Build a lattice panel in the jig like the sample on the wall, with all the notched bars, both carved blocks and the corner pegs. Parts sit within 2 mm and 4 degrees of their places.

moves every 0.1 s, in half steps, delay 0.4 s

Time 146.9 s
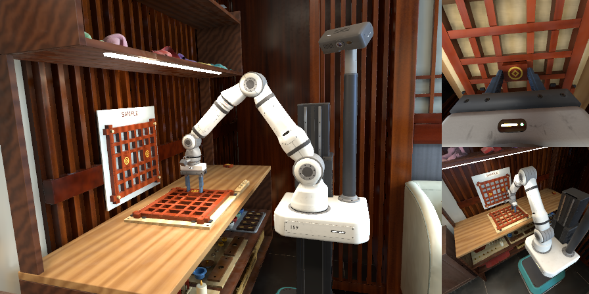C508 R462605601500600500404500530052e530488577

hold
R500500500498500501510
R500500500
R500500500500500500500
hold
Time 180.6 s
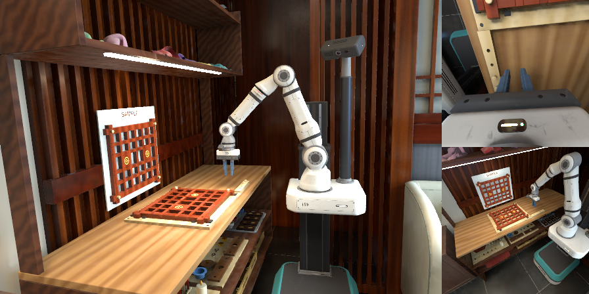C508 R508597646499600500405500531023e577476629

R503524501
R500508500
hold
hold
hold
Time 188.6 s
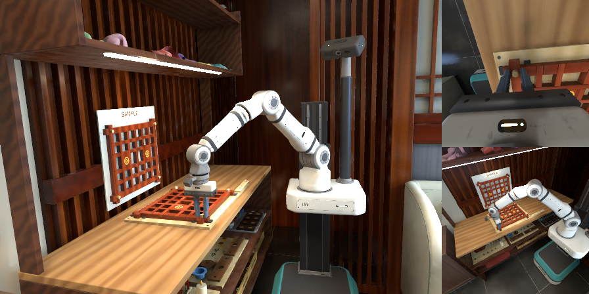C508 R475607532500600500405500531023e543506579

R500466500
hold
R500496500
R500500500
hold
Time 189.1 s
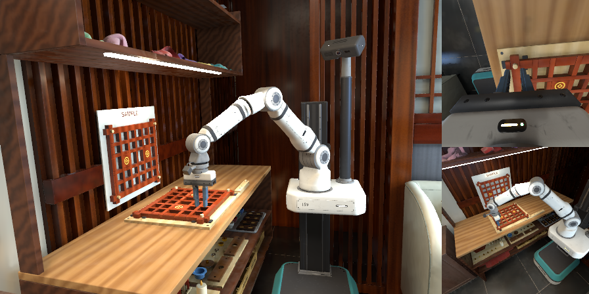C508 R475596532500600500405500531023e546502581

hold
B505500496
B515500490
B525500481
B533499471
R498500501 B540498463
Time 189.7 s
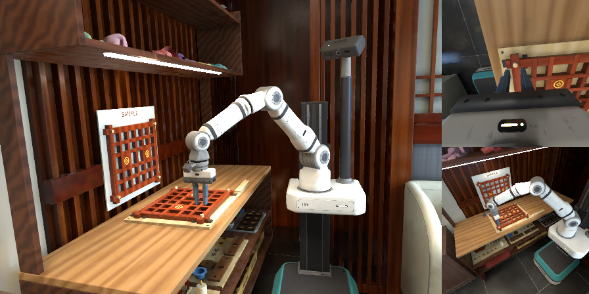C508 R475595531500600500405500531023e546502581

B545497459
B546497458
B543496460
B538495466
B530494476
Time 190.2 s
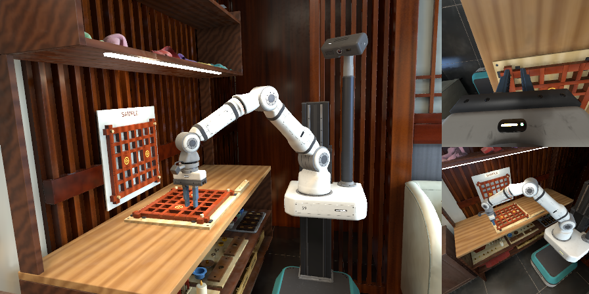C508 R462595524500600500407500537023e537502568

B520494489
R503498501 B510492503
hold
hold
hold
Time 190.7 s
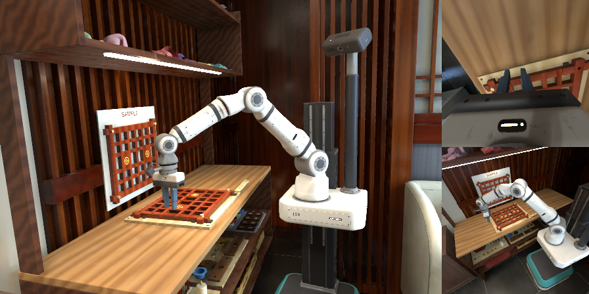C508 R446595524500600500412500548023e526502560

hold
hold
hold
R509500518 B500500500
R523500538
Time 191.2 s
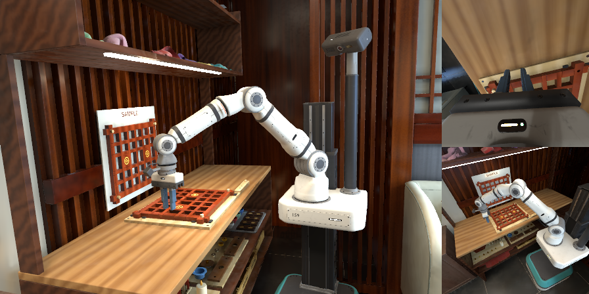C508 R447595522500600500412500548023e526502558

R537498564
R547500582500502500500
R554500593
R558500598500502500500
R558500598
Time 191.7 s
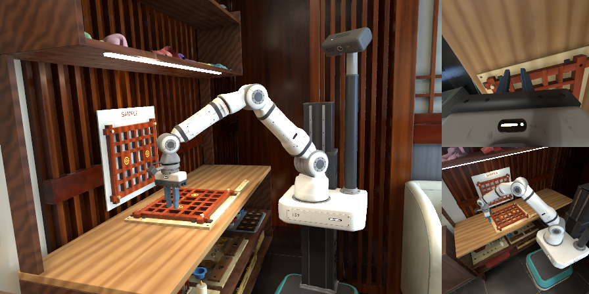C508 R451595530500600500412500548023e529498562

R557500597502502499500
R557500597
R555502598502502499500
R556502600
R558500598500502500500
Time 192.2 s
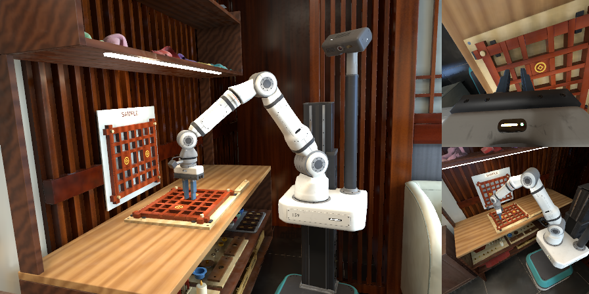C508 R465596555500600499413500549023e541486575

R558500598500502500500
R557500597502502499500
R555502598502502499500
R557502597
R558500598502502499500
